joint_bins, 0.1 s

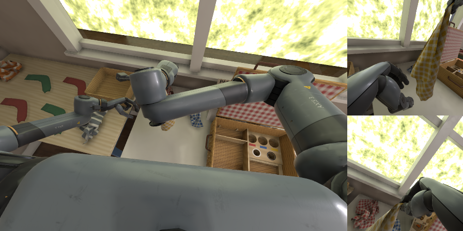R joints 70 25 -81 124 23 -115 121, 458 78 1213, 28 6 -96, 92 -31 25, 0, tips 16 46 122, 24 53 126, 6 47 123, -14 43 56. L joints 4 76 -51 92 -22 37 120, 418 253 992, -26 -67 -69, -93 36 0, 31, tips 17 -23 124, 26 -70 124, 6 -70 124, -13 -40 66. Torso joints 866. Base. Head 6 63. Camera 113 7 1601, 45 5 -89, 10 -99 0

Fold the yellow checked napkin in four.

128 128 128 129 128 127 128 0 128 128 128 128 128 128 128 128 128 128 128 128 115 129 136 138 134 116 125 75 128 126 128 128 130 128 128 130 128 128 128 128 128 128 128 128 128 128
